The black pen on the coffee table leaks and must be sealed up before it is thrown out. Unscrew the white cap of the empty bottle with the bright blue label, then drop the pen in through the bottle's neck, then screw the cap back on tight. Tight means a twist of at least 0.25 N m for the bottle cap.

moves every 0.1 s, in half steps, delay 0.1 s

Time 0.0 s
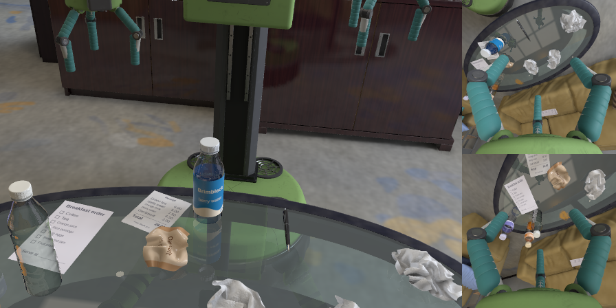C533 R451571420500600500599500489102e419525481 L561556420500600500599500489102e601511476

hold
R504510505501508494500 L492506503500504500500
R507524512499520486500 L478516507500508500500
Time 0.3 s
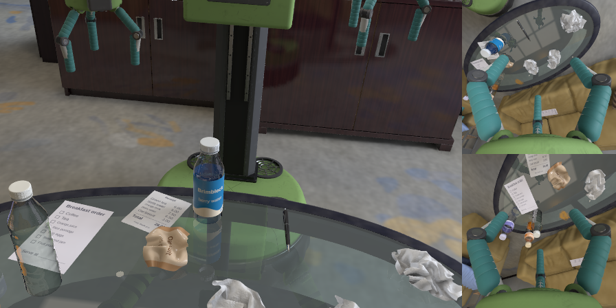C533 R451572420501600500599499487102e419525482 L561556420500600500599500489102e601511476

R513556523499538467500 L451532516500516500500
R520586538501558450500 L420550525500524500500
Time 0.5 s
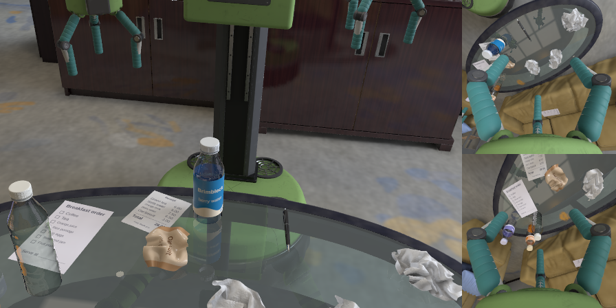C533 R453576422509600499597491477102e414528484 L557559421500600500599500484102e601512475

R526612548509570437500 L398566533500530500500
R531622555516576431500 L386574537500534500500e458512470
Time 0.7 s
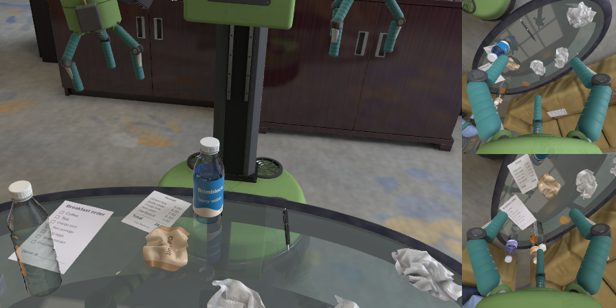C533 R455586426527596497586474456102e405536489 L548565424500600500597500475102e598513473

R532626556527574428500 L386576540500534500500e447510468
R532624556534572427500 L386576540500534500460e439514465
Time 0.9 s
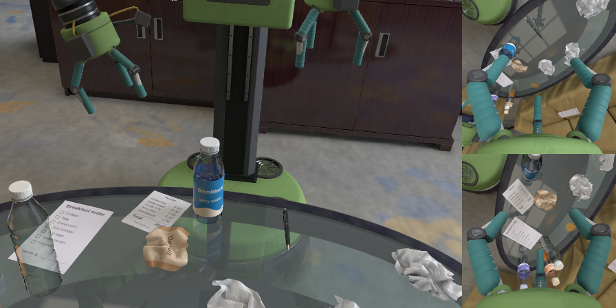C533 R458598432547588495565461435102e398545496 L537572428500600500593500464102e593514469

R532624556541566426500 L387576539500534500500e430520464
R532624553548560426500 L386578537501534502500e423524464
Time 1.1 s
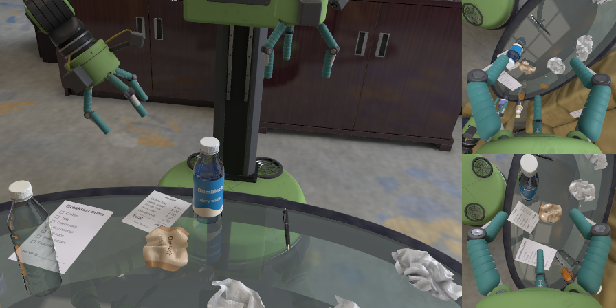C533 R461609437565575493540458419102e394553503 L526579431501600500589499454089e587516466

R536624551553554425500 L387580539501534502500
R537624547558548425500 L389582537500534503500
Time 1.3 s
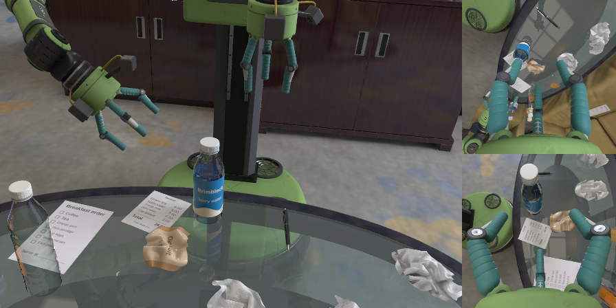C533 R464621442580559491514466407102e393563507 L516587435501600500583500444062e578518463

R540618540556538432500 L397586534498534501500
R544608529549526443500e554608498 L407590531498534501500
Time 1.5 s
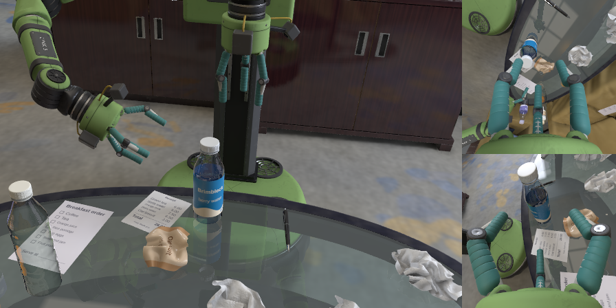C533 R468632446591541489496484401102e396575509 L505595438501600500576500435062e570522460

R539582517533516461500 L432582524500530500500
R532554508515508480500 L458566515501524502500
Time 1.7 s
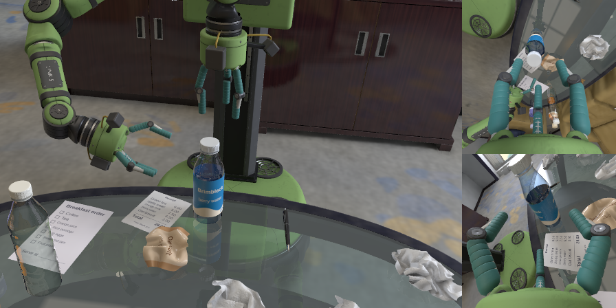C533 R472641448595528488488498401102e401583508 L498603441501600500569499428062e563527458

R518526501505502493500 L482542507500516503500
L496520501
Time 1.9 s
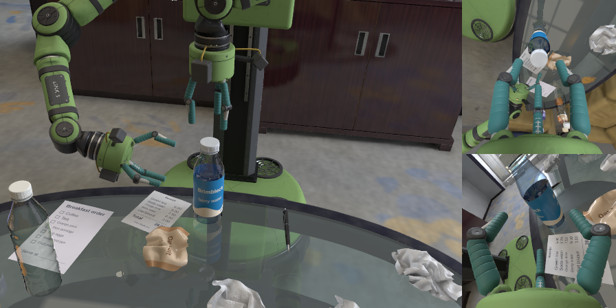C533 R474644448596525487487500401102e404586508 L496608442500600500565500424062e560530457

L500506500
hold
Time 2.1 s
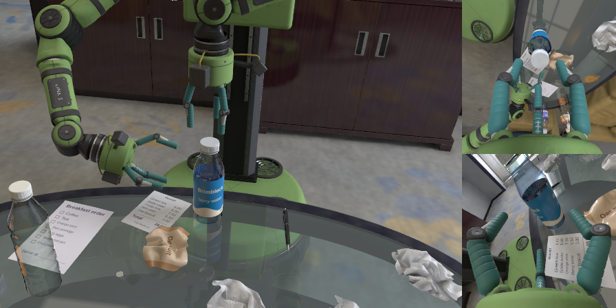C533 R474644448596525488487500401102e404587508 L496609442500600500564500423062e561531457

L500500500
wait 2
R514504499
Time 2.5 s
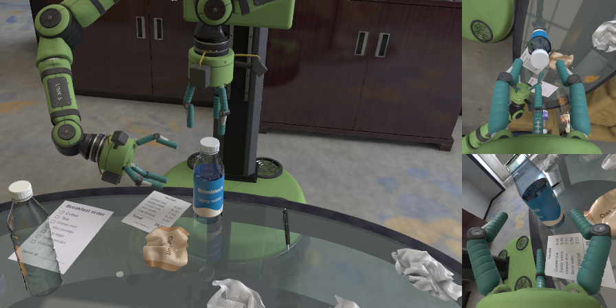C533 R474644448596526488487500401102e404587508 L496609442500600500564500423062e561531457

R533508497
R563516493
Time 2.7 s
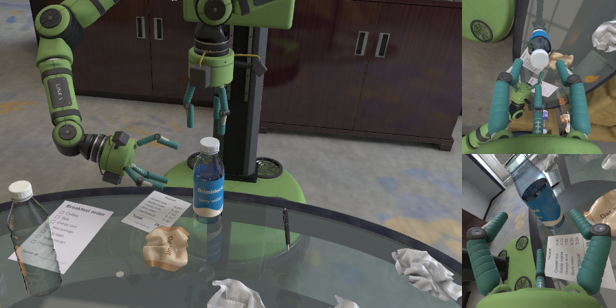C533 R476645448596526488487500401102e405587507 L496609442500600500564500423062e561531457

R582522488
R594526486
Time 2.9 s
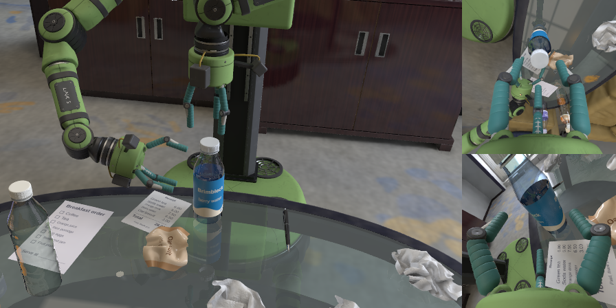C533 R484647447596525488488500401102e409590505 L496609442500600500564500423062e561531457

R592524488
R579520490
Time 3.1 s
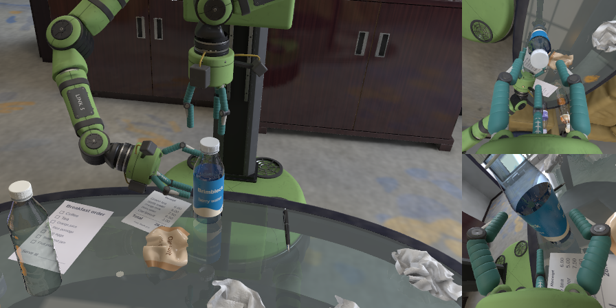C533 R493649445596525488488500401102e414593503 L496609442500600500564500423062e561531457

R558516492
R533510494
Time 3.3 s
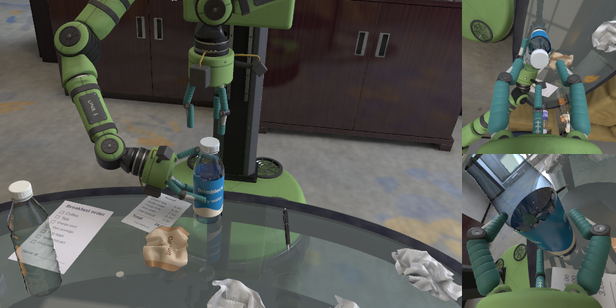C533 R499651445596525488488500401102e417595501 L496609442500600500564500423062e561531457

R516504498
hold
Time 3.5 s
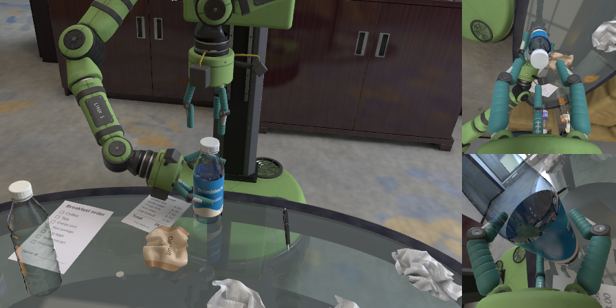C533 R501652444596526488487500401102e419595500 L496609442500600500564500423062e561531457

hold
R500500500
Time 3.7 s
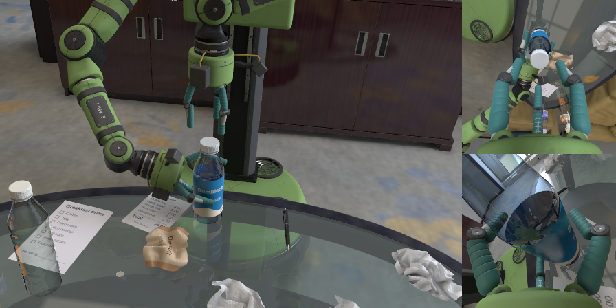C533 R501652444596526488487500401102e419595500 L496609442500600500564500423062e561531457

R500500500500500500476e499494496
hold
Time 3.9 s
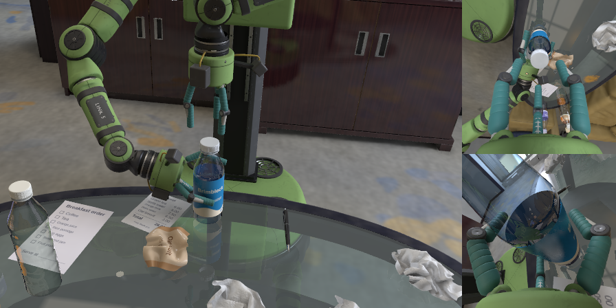C533 R501652445596526488487500401099e419595500 L496609442500600500564500423062e561531457

hold
hold
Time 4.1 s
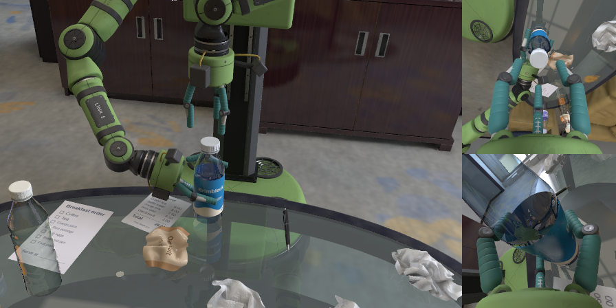C533 R501651444596526488487500401087e419595500 L496609442500600500564500423062e561531457

hold
hold
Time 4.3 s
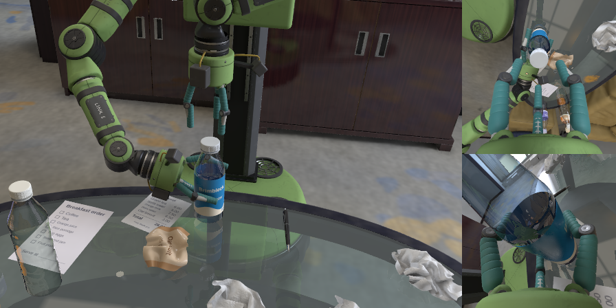C533 R501651444596526488487500401085e419595500 L496609442500600500564500423062e561531457

L500512500
L503526500
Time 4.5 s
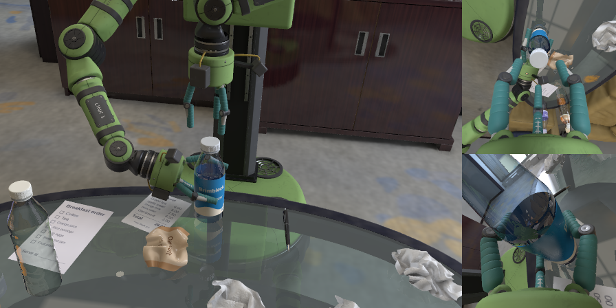C533 R501651444596526488487500401085e419595500 L496609442500600500564500423062e561531457

L506544501
L506550501
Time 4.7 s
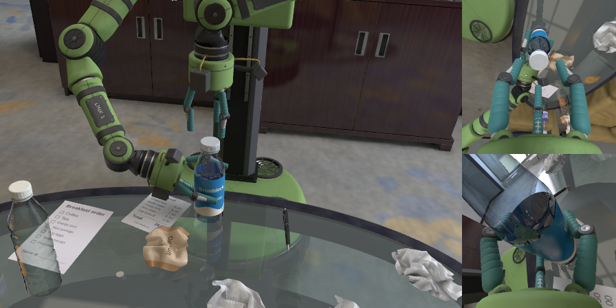C533 R501651444596526488487500401085e419595500 L496613442500600500564500423062e561533457

L503544500e493516498
R500500500500500500504 L501530502e492508499
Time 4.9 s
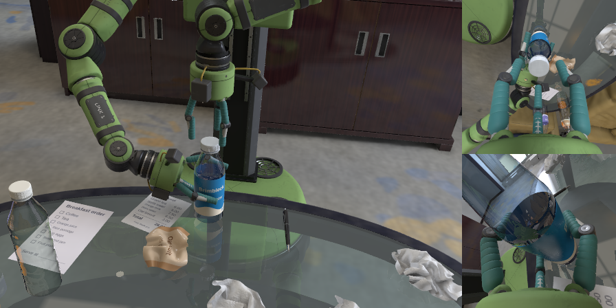C533 R501651444596526488487500401085e419595500 L496618442500600500564500423062e560535456

L500514500e494504499
L502504499500500500469
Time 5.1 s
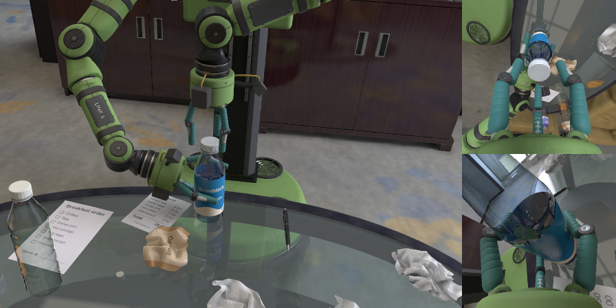C533 R501651444596526488487500401085e419595500 L496619442500600500564500423062e560536456

hold
hold
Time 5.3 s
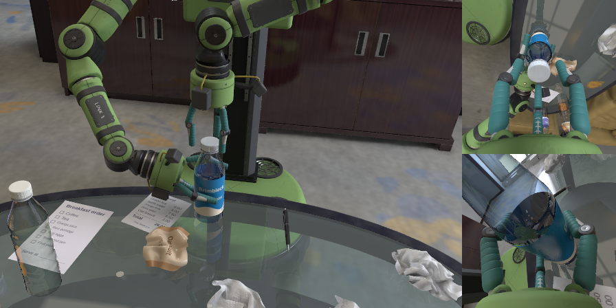C533 R501651444596526488487500401085e419595500 L496619442500600500564500423045e560536456

hold
hold
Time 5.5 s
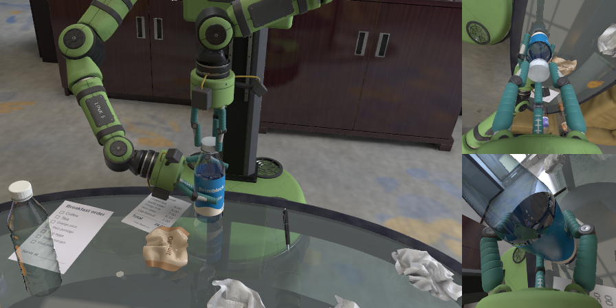C533 R501651444596526488488500401085e419595500 L496619442500600500564500423038e560536456

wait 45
L501500502500498500500
L500500500500484500500
L500500500502464499500
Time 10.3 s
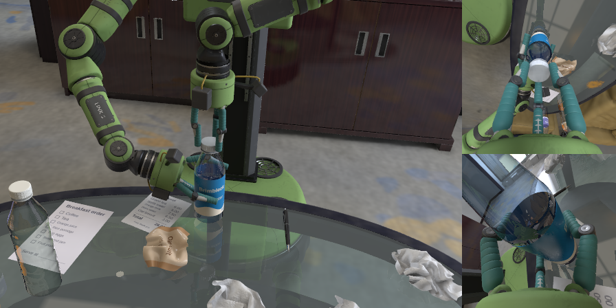C533 R501652445596526488488500401085e419595500 L496619442499600500564500423038e560536456

L500500500502430499500
L500500500499402498500
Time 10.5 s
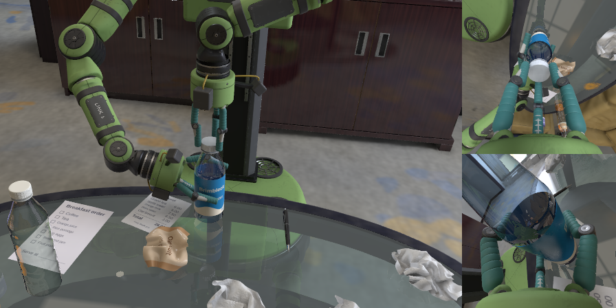C533 R501651445596526489489501401085e419595499 L496619442500600500573500432038e559535456

L500500500499380498500
L500500500500372500500e490484503
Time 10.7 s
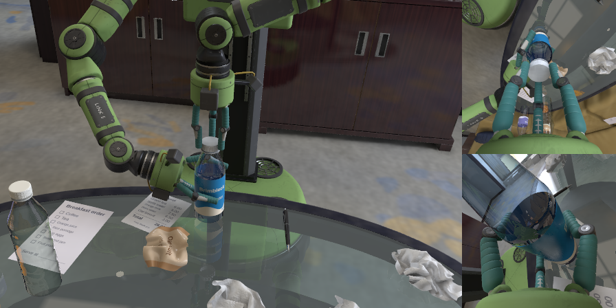C533 R501651445596526489489500401085e419595500 L496619442500600500592500460038e559534457

L500500500500370500500
L501500502500370500500
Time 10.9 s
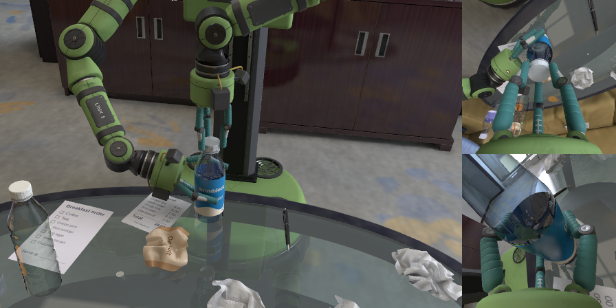C533 R501651444596526488487500401085e419595500 L496619442500600500600500501038e558533457

L500500500500370500500e488482504
L500500500502370499500
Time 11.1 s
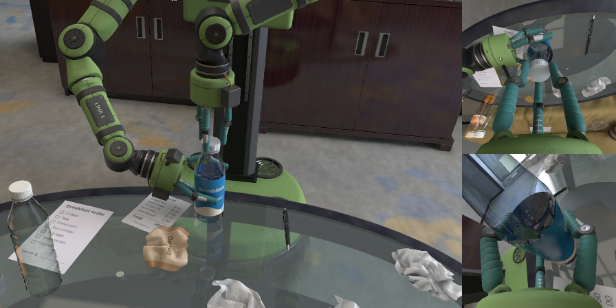C533 R501652444596526488488500401085e419595500 L496619442500600499591500542038e557531457

L500500500502372499500
L500500500500370500500e488478507
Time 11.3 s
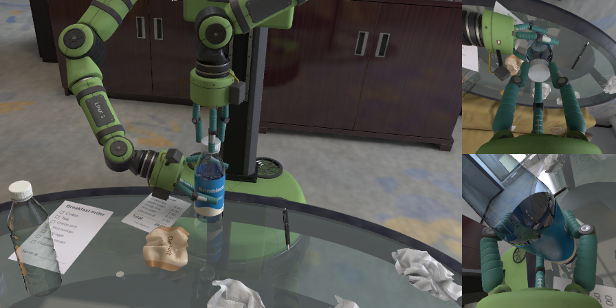C533 R501651444596526488488501401085e419595500 L496619442500600500566500575038e556529458

L501500502500370500500
L501500502501370502500
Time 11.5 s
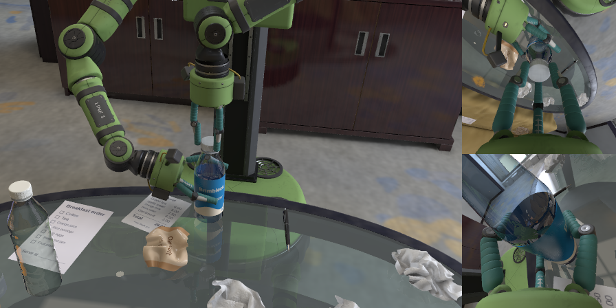C533 R501652445596526488488501401085e419595500 L496619442500600499529500596038e555527459

L500500500501370502500
L500500500500370500500
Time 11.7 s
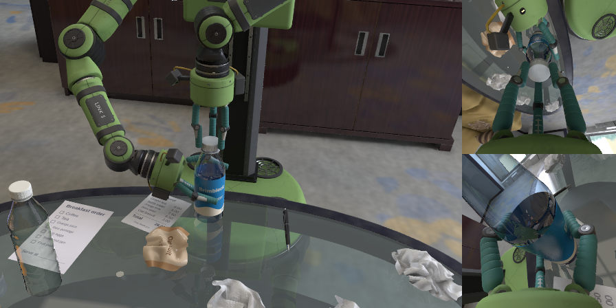C533 R501652445596526488488500401085e418595500 L497619442500600500488500599038e554525459

L500500500500370500500e491488505
L500500500500372500500
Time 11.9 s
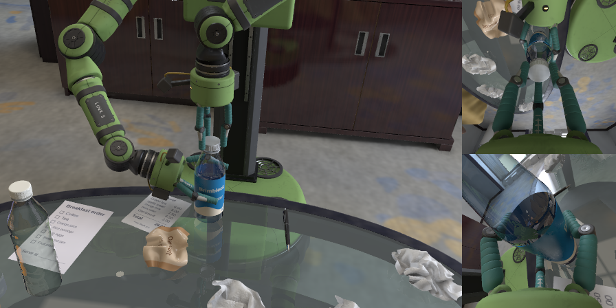C533 R501652445596526488488500401085e419595500 L496619442501600500448501586038e552524460

L500500500500372500500e501496502
L500500500498370501500e501496502
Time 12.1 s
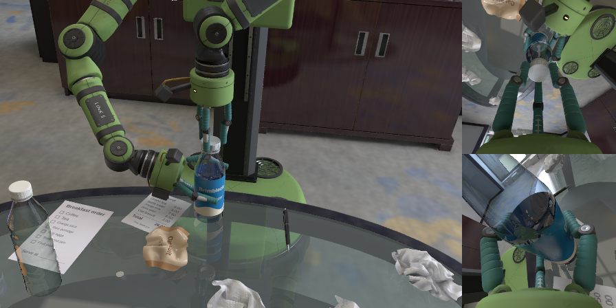C533 R501652445596526488488500401085e419595500 L496619442501600500418500558038e552523460

L500500500498370501500e506504498
L500500500498370501500
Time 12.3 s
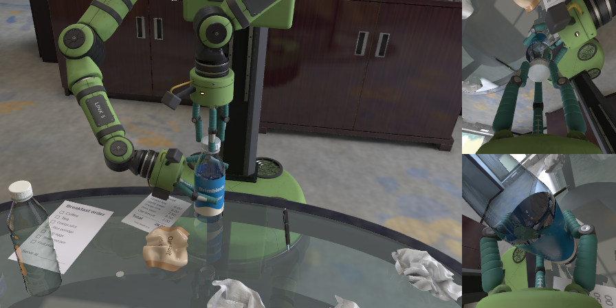C533 R501652445596526488488500401085e418595500 L496619442500600500402500519038e552523460

L500500500500370500500e500500500
L500498500500374500500
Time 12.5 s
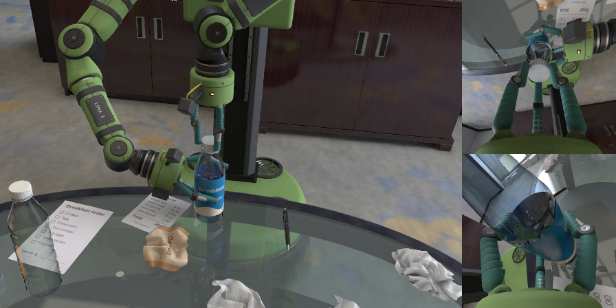C533 R501652444596526488488500401085e419595500 L496619442500600500403500477038e552523460

L502498499500388500500e506504498
L502494499500408500500
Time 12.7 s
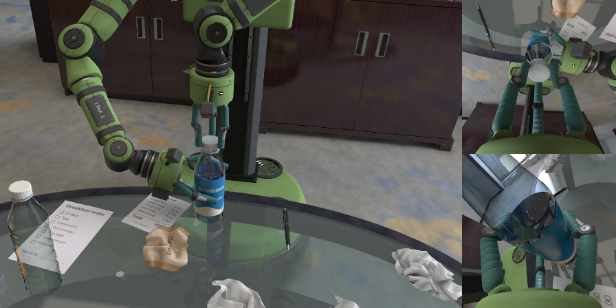C533 R501651444596526488488500401085e418595500 L496619442500600500419500441038e552523460

L500492500500444500500
L500490500500474500500
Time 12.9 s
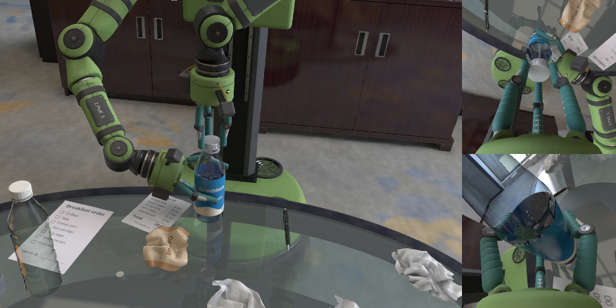C533 R501652444596526488487500401085e418595500 L497618442500600500439500421038e552523460

hold
L500496500
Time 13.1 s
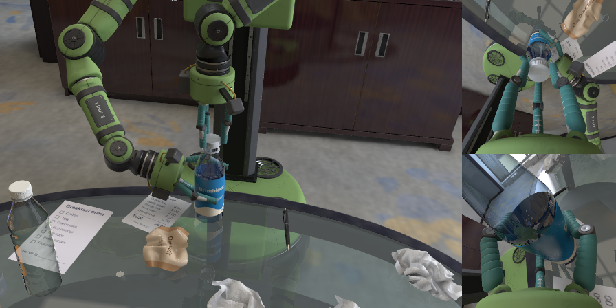C533 R501651444596526488487500401085e418595500 L496617442500600500444500417038e552522460

hold
hold
